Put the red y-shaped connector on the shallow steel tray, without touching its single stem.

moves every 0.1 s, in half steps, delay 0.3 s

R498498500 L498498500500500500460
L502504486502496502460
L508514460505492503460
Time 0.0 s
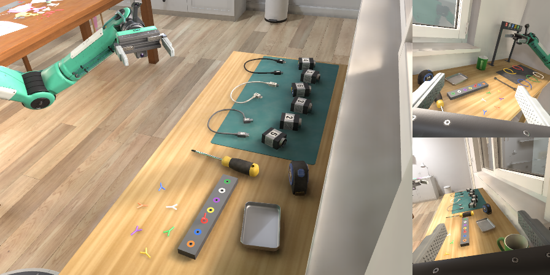C538 R473596295552508585585494448110e366640243 L459601460539508408408497461110e357641498

L514522433507486507460
L520528416509482509476
L523532408511482508500
L522536406511482508500e510516474
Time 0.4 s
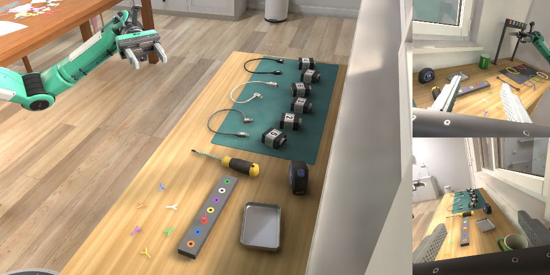C538 R473596295552508585585494448110e366640243 L461603454542511410410496457051e357642498

L522538406510480511500e516516469
L524538405510480511500e521514466
L524538405511480508500e527510464
L525538407511480508500e530510457
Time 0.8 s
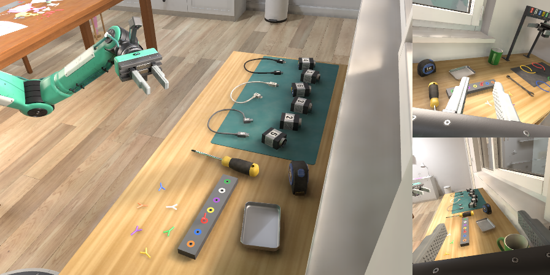C538 R473596294552508585585494448110e366640243 L466611434553521418417494445038e358645493

L525540409512480510500e534512446
R496498503 L527544411512480510500e537516436
L529548413512480510500
L530552417512478510500
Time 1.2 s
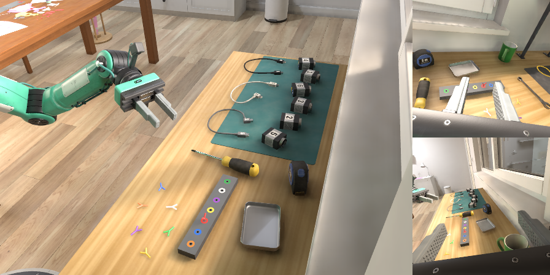C538 R473596294552508585585494448110e366640243 L472620413563532429427494432038e363648485

L533556420514476512500
L534562426514476512500
L533562438514476512500
L532560455514478510500
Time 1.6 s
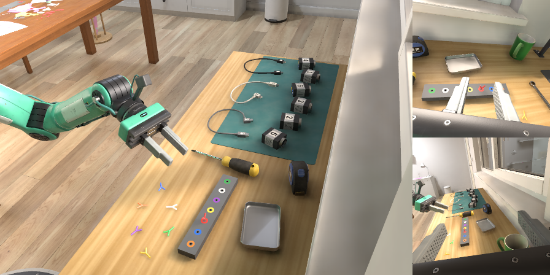C538 R473596295552508585585494448110e366640243 L479631394570543443439495421038e371651470

L526550474511482508500
L518538487507486507500
L509522495505492505500
hold
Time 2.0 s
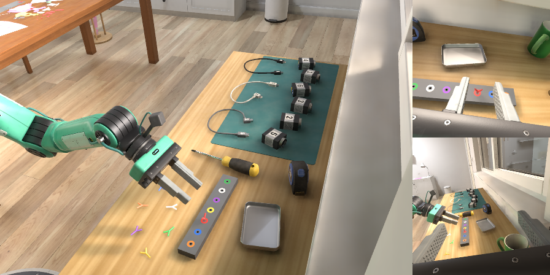C538 R473596294552508585585494448110e366640243 L487645381574554460453499412038e377653453

hold
hold
hold
hold
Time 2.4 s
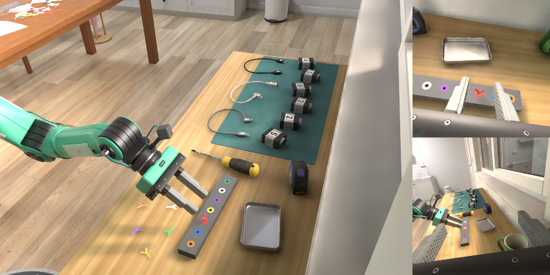C538 R473596295552508585585494448110e366640243 L489649380574558465457500410038e378653448

L496498503
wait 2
L498500500
L502512498500498500500
L505524493
L507528493
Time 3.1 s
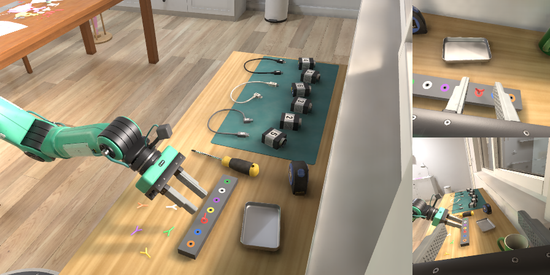C538 R473596295552508585585494448110e366640243 L489649380574558465457500410038e378653448

L509524495
L508518497
L506512499
L502506500
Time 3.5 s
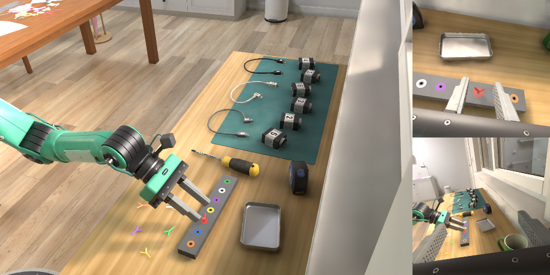C538 R473596295552508585585494448110e366640243 L491655378574558466458500409038e377654446

hold
hold
hold
L498498500500500500477
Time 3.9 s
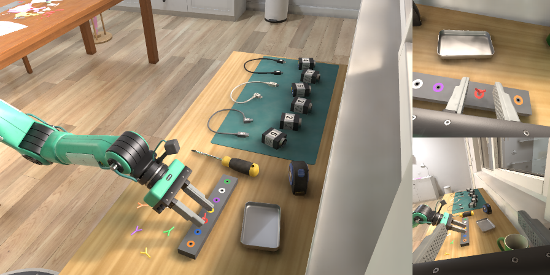C538 R473596295552508585585494448110e366640243 L492657378574558466458500409038e377653445

hold
hold
hold
hold
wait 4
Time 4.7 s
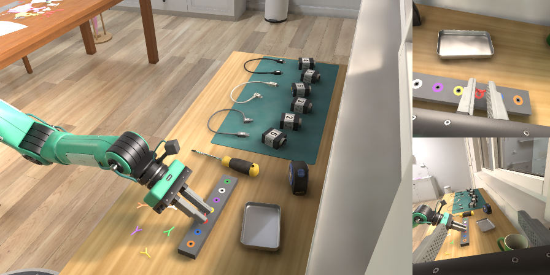C538 R473596295552508585585494448110e366640243 L492657378574558466458500409017e378653445

hold
L498492502
L498484502
L498478500
L498472500e514486510
L506462501e529470520
L520458501500500502500e543458516
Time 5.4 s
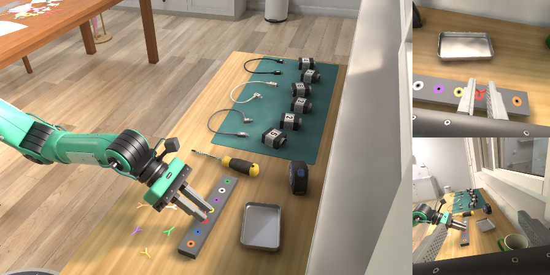C538 R473596295552508585585494448110e366640243 L492655378574558466458500409017e378653445

L549468501503500508500e565432515
L571482500504500512500e584402518
L581498500506500513500e580392508
L575514503506500513500e567402488
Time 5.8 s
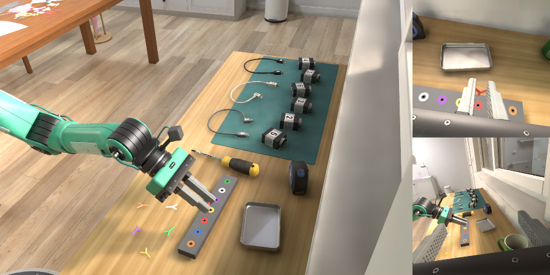C538 R473596295552508585585494448110e366640243 L496648378573559466458500409017e384647448

R496496501 L557524504506500513500e547424477
L537526503504502512500e530452469
L516516502e513478478
hold
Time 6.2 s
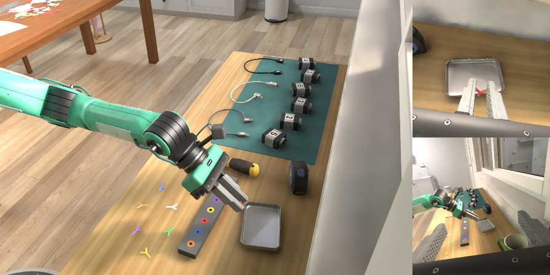C538 R473596295552508585585494448110e366641243 L515650378566568470458500409017e402623448

hold
hold
L502512502502498500500
L508526501
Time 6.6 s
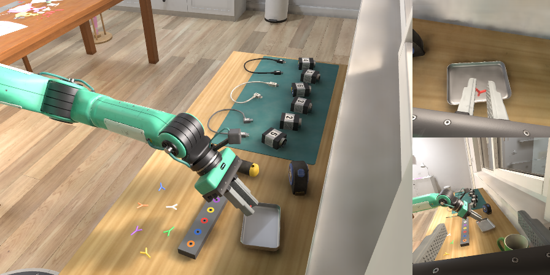C538 R473596295552508585585494448110e366640243 L517653379564570469458499409017e404620446

L510526497502500502500
L511516494
L515508494
L519506491
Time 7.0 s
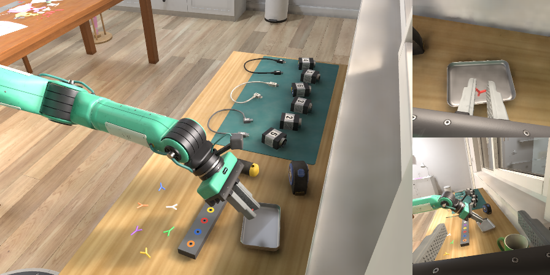C538 R473596294552508585585494448110e366640243 L519657378564571471458500409017e404620443

L519508491
L517512491500500498497
L511514494
L506512497
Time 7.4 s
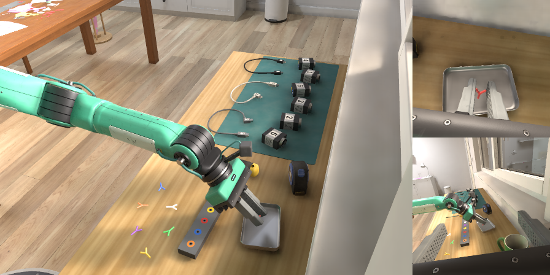C538 R473596295552508585585494448110e366640243 L523659377564571471458500409017e405618438

L502506498
L498500500
hold
hold
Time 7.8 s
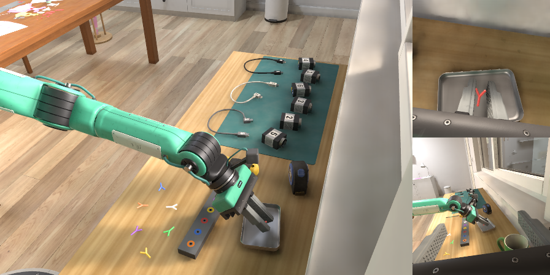C538 R473596295552508585585494448110e366640243 L526662375564571471458501409017e406616432

hold
hold
L496498501500500500514
hold
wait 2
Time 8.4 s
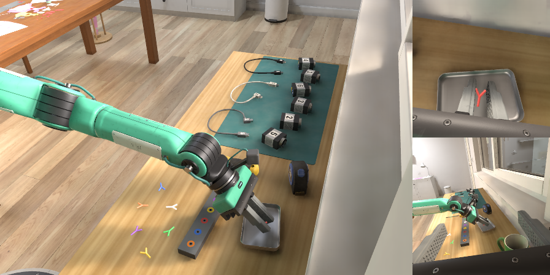C538 R473596295552508585585494448110e366640243 L526663375564571471458501409027e406616432

L496486503
L494468503
L489446506e509480531
L479428509e509478549
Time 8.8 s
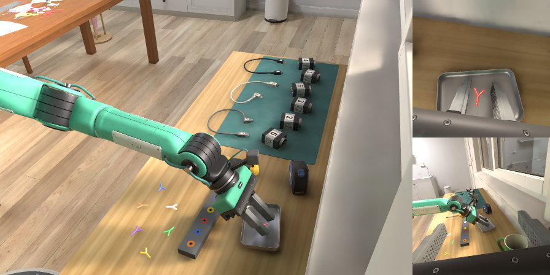C538 R473596294552508585585494448110e366640243 L525662375564571471458501409031e407615432

L468420515
L456422519
L456434519
L464452515
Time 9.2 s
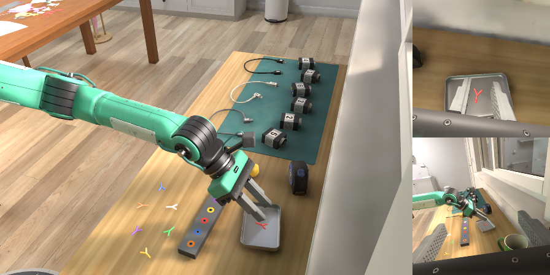C538 R473596295552508585585494448110e366641243 L522648377564571471458501409031e407612443

L475470512
L489486506
hold
hold
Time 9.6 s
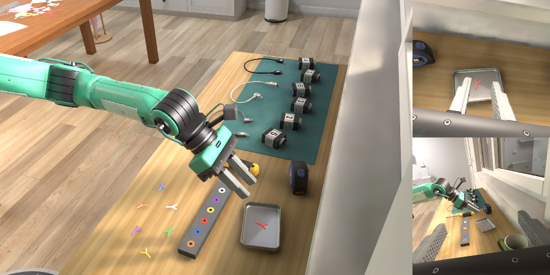C538 R473596295552508585585494448110e366641243 L515638380564571471458501409031e407612452

hold
hold
hold
hold
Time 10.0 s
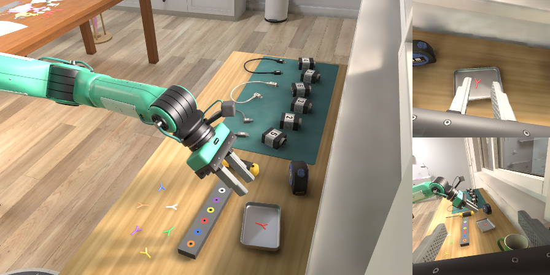C538 R473596294552508585585494448110e366641243 L514637380564571471458501409031e406612453

hold
hold
hold
hold
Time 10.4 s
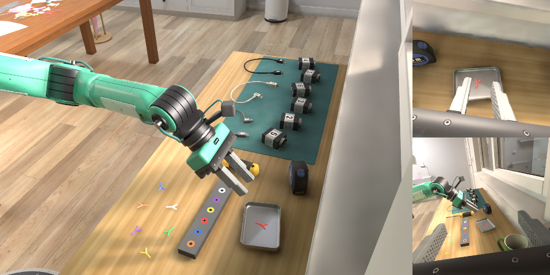C538 R473596295552508585585494448110e366641243 L514637380564571471458501409031e406612453

hold
hold
hold
hold
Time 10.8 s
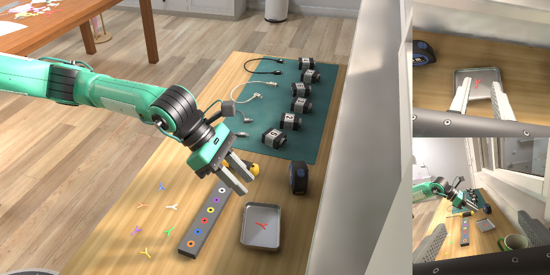C538 R473596295552508585585494448110e366641243 L514637380564571471458501409031e406612453

done
